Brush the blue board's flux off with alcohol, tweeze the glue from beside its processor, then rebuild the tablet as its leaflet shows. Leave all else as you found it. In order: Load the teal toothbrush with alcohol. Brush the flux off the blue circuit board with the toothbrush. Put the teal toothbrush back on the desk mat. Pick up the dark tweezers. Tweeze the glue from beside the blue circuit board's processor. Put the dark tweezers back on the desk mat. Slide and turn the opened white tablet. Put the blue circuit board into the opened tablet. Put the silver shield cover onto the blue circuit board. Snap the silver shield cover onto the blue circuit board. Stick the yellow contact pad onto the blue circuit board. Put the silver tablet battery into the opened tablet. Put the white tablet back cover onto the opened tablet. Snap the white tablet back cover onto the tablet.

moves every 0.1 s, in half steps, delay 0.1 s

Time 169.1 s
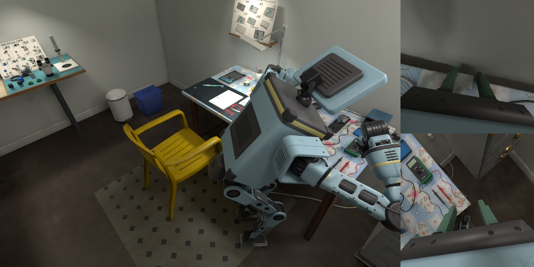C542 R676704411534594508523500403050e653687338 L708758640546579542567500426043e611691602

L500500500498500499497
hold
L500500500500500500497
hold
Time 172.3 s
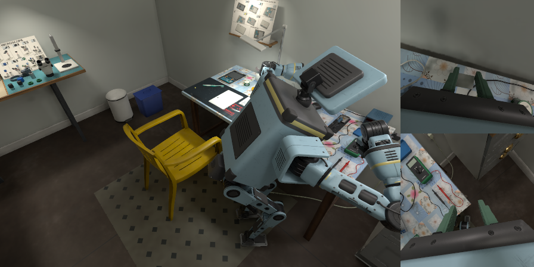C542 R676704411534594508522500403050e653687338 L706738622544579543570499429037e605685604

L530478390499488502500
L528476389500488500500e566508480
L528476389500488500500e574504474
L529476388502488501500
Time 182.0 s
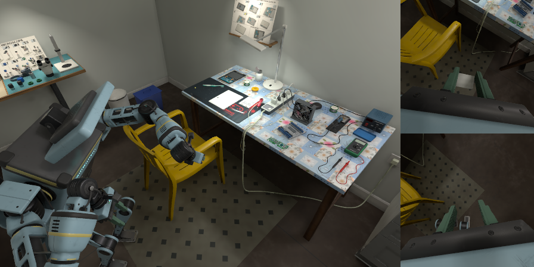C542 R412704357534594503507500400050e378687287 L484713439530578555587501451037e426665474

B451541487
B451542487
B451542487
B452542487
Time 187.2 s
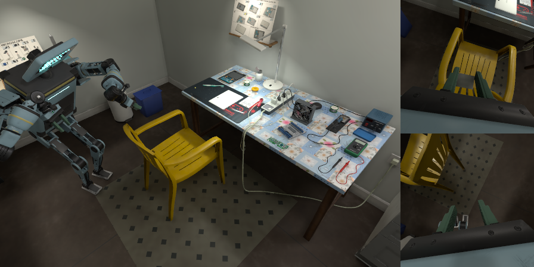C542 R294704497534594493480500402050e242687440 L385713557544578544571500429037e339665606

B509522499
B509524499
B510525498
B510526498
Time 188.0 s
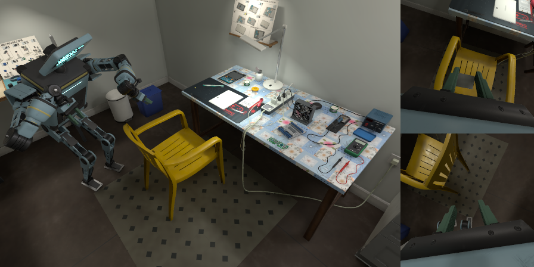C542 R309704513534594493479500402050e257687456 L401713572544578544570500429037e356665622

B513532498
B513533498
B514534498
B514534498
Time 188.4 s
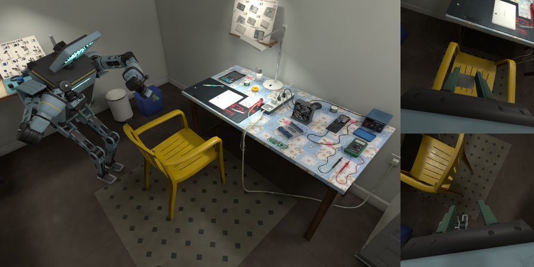C542 R319704523534594493479500402050e267687467 L412713582544578544570500428037e367665632

B514535498
B514536498
B515538498
B515538498
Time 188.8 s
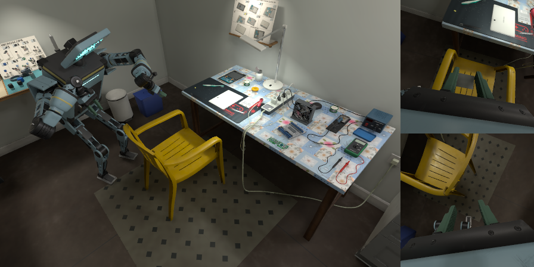C542 R331704534534594492478500402050e278687478 L424713592545578543569500428037e379665643

B515538498
B515539498
B516540498
B516540497
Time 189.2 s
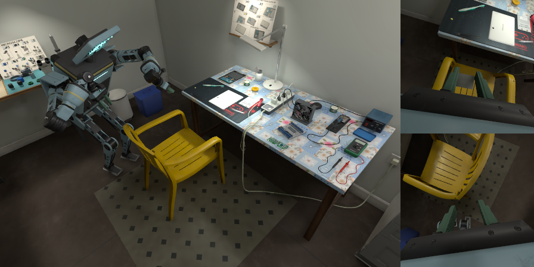C542 R343704546534594492477500403050e290687490 L436713603545578543569500427037e392665654

B516540497
B516540498
B516541498
B516541498
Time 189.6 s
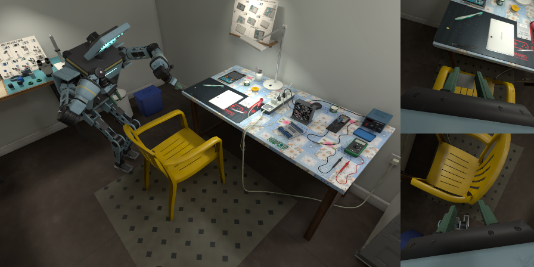C542 R356704559534594492477500403050e303687503 L450713615545578543568500427037e406665666

B516541498
B517541498
B517541497
B516541497
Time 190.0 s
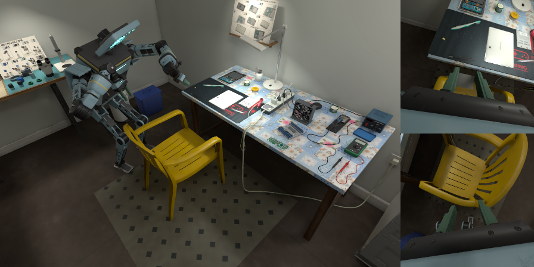C542 R370704572534594492476500403050e316687516 L464713627546578542568500426037e420665679

B516541498
B516541498
B516540498
B516540497
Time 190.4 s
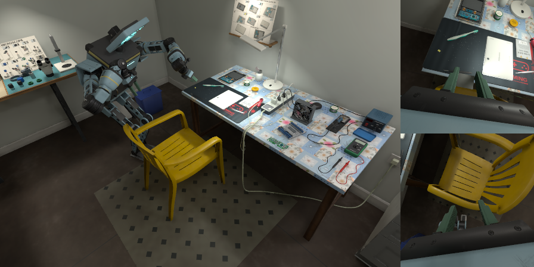C542 R383704584533594491475500403050e329687529 L478713639546578542567500426037e434665691

B516540497
B516539498
B515538498
B515538498
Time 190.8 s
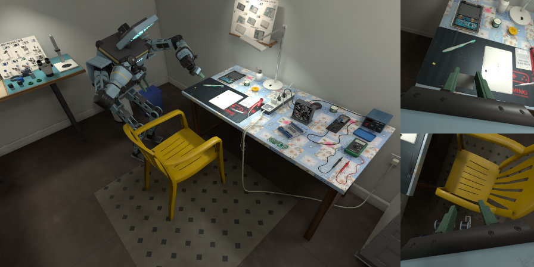C542 R395704595533594491475500403050e342687542 L490713649546578542567500425037e449665703

B515538498
B515537498
B514536498
B514535498
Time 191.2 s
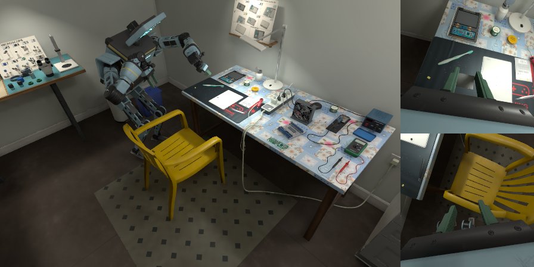C542 R410704608533594491474500403050e355687553 L505713661546578541566500425037e462665714

B513534498
B513533498
B513532498
B513532498
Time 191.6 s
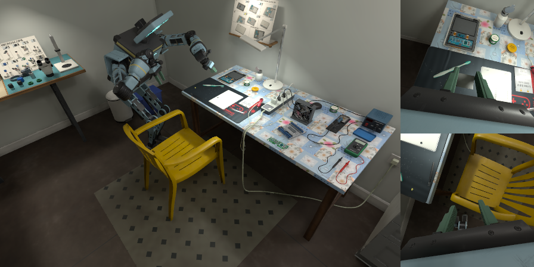C542 R421704618533594491473500404050e366687564 L516713671547578541566500425037e474665724

B512531498
B511529498
B511528499
B511527499
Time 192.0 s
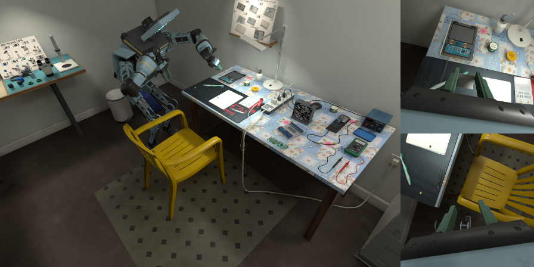C542 R431704627533594491473500404050e376687573 L527713680547578541565500424037e485665732

B510526499
B510524498
B509523498
B508521499
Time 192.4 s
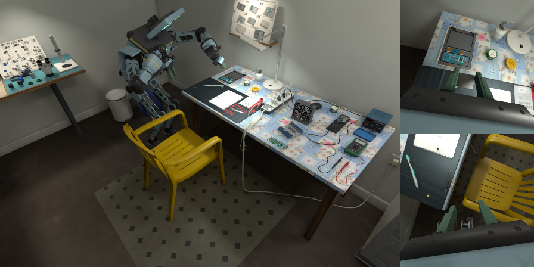C542 R440704635533594490472500404050e384687581 L536713687547578541565500424037e494665740

B508520499
B508519499
B507518499
B506516499
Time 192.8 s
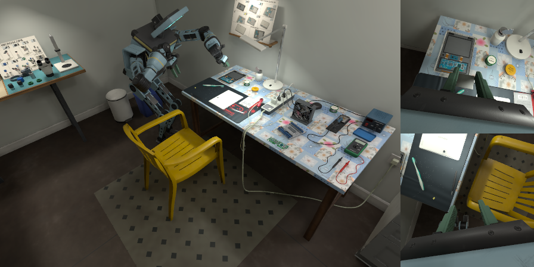C542 R447704641533594490472500404050e391687587 L543713692547578540565500424037e502665746

B505514499
B505512499
B505511500
B504510500
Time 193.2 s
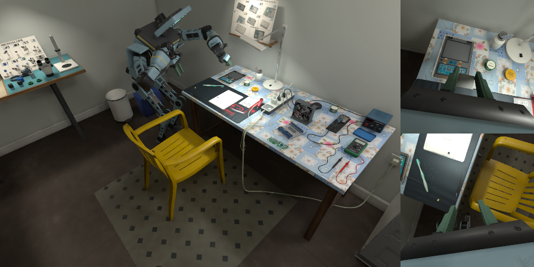C542 R452704645533594490472500404050e396687592 L548713696547578540564500424037e507665750

B503508499
B502506499
B502505500
B502504500
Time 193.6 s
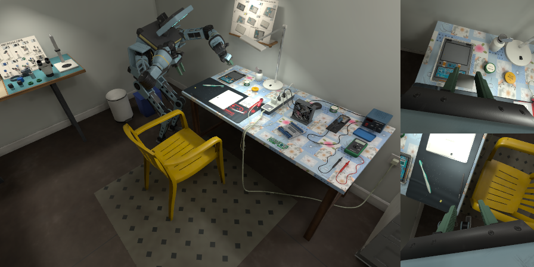C542 R455704647533594490472500404050e399687594 L551713699547578540564500423037e510665752

hold
hold
hold
R498502499 L498502499
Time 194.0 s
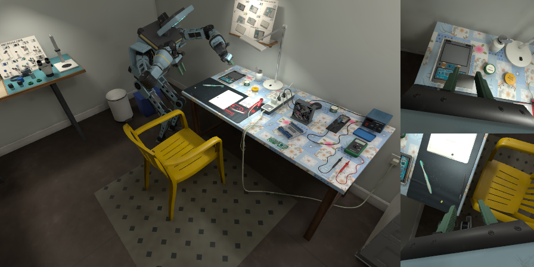C542 R456704648533594490472500404050e400687595 L552713699547578540564500423037e511665753

R502514501e506522502 L500516500e508542502
R502530501e512544501 L500534500e514584502
R502544501e514558502 L502548501502500501500e514602502
R500550500e510560501 L502550501e511586499
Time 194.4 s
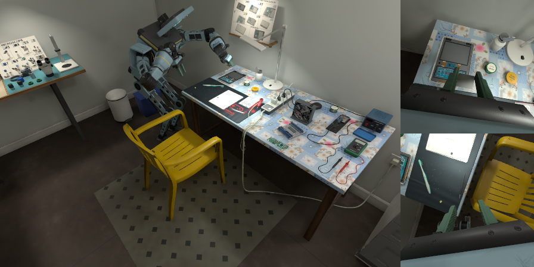C542 R456708648533594490472500404050e400692595 L552717699547579540564500423037e512674753

R500546500e508554500 L500546500e508558500
R500538500e511548499 L500536500e508538502
R500522500e515536500 L500520500e508524502
L499504502
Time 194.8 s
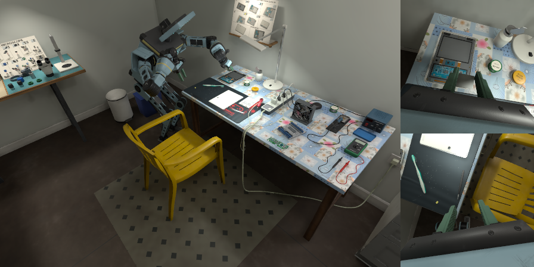C542 R456717648533594490472500404050e403704595 L552726699547578541564501423037e514689753

hold
hold
hold
hold
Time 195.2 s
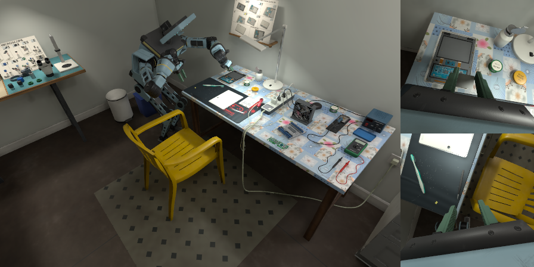C542 R456718648533594490472500404050e404706595 L552727699547578541564501423037e515690753

L501516504e502496509
L502534513e505496518
L505556524e509498528
L505576533e510498530
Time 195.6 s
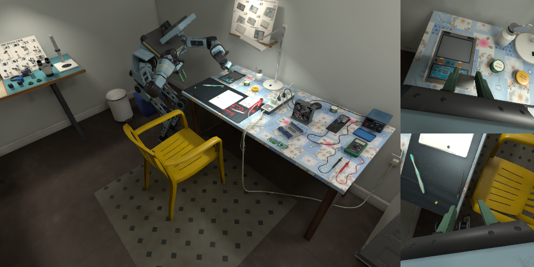C542 R456718648533594490472500404050e404706595 L552731701548578541564501423037e515689755

L504582535500498500500e509510526
L504578530
L503562520
L502542509
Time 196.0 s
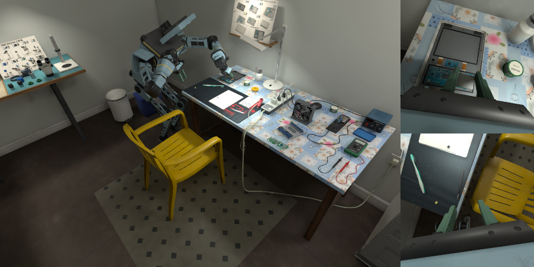C542 R456718648533594490472500404050e404706595 L553747707547578541565501424037e517692760

L501520502
L500506500
hold
hold
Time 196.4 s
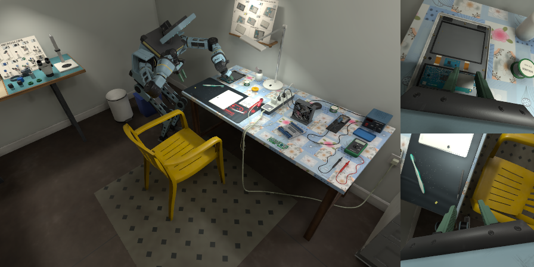C542 R456718648533594490472500404050e404706595 L554753709547578541565501424037e517695761

L500510500498500501500
L501520498498498501500
L501516498
L498506499
hold
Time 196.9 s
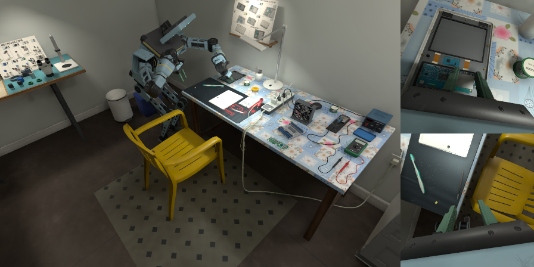C542 R456718648533594490472500404050e404706595 L554756708546579541566500425037e517697761

hold
L500502500500500500490
L502504501
L502506501
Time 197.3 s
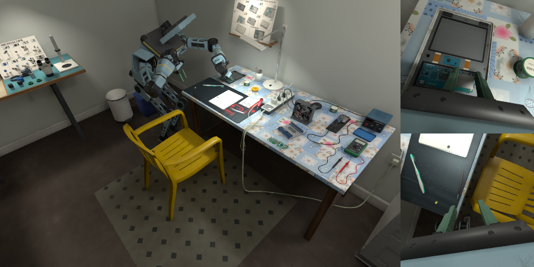C542 R456718648533594490472500404050e404706595 L554756708546579541566500425037e517697761

L500500500
hold
hold
hold
hold
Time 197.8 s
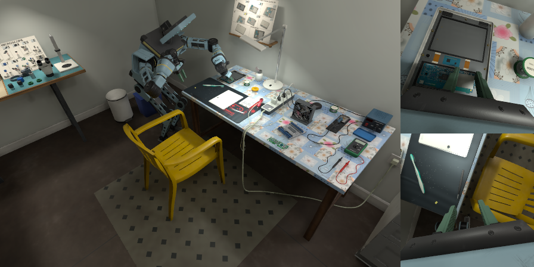C542 R456718648533594490472500404050e404706595 L554756708547579541566500425036e517697761

hold
L502500501500500500510
L502500501501500502508
hold
L501500498500500500500
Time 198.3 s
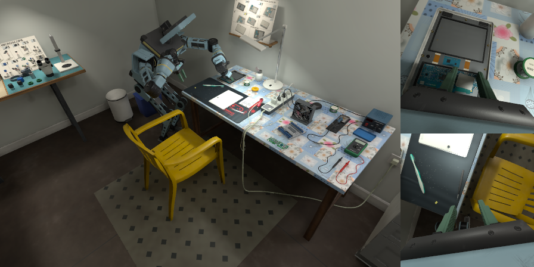C542 R456718648533594490472500404050e404706595 L554756708546579541566501425044e517697761

L500498500
L500492500
L500486500
hold
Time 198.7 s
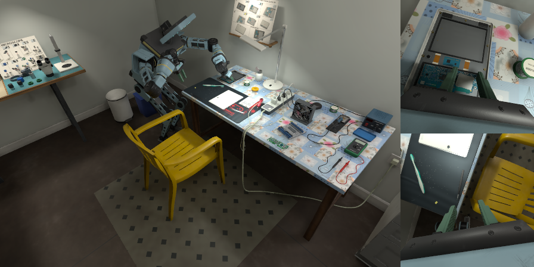C542 R456718648533594490472500404050e404706595 L554755708546579541566501425044e517697761

hold
L500500500
hold
L498500499498500501497
L497502497491502510500
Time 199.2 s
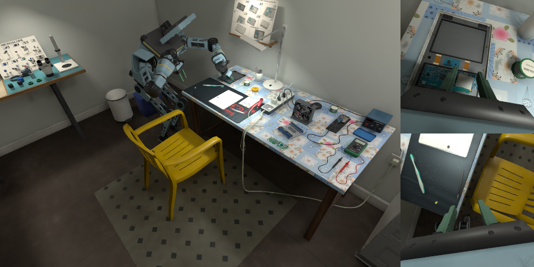C542 R456718648533594490472500404050e404706595 L554754708546579541566501425044e517696761

L493504494484502518500
L492504493480502525500
L492504491477504529500
L493504494475504528500
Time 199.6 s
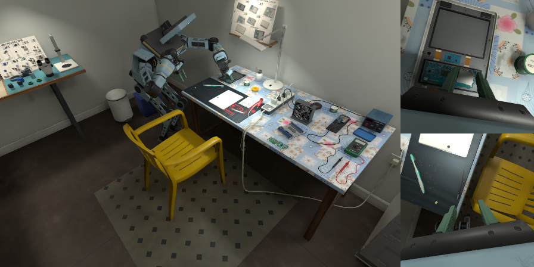C542 R456718648533594490472500404050e404706595 L552754707534589530564501423041e518697765

L493504494475502528500
L493506494477502529500
L495506496478504527500
L495504496478504525500
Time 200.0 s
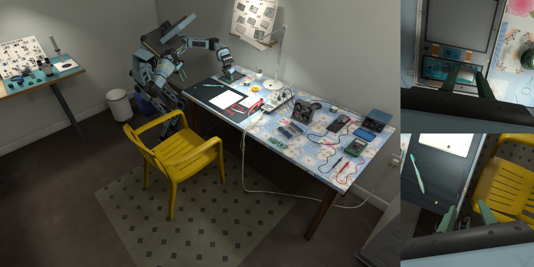C542 R456718648533594490472500404050e404706595 L551755706514598512562501422041e520699772

L497504497482502520500
L498502499490500512500
hold
hold
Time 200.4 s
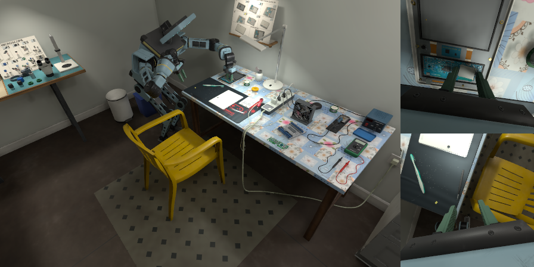C542 R456718648533594490472500404050e404706595 L551756705502600502561500421041e520702776

L501504498
L499508498
L498510499
L500508500
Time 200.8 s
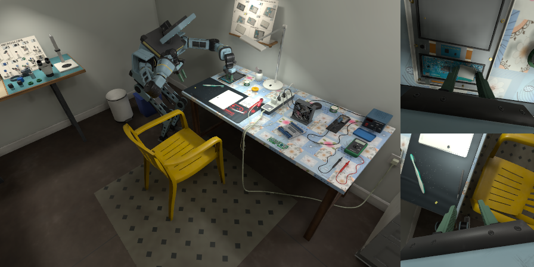C542 R456718648533594490472500404050e404706595 L550757705502600502561500421041e520702776

L500504500501494498500e501494498
L500504500501488498500
hold
hold
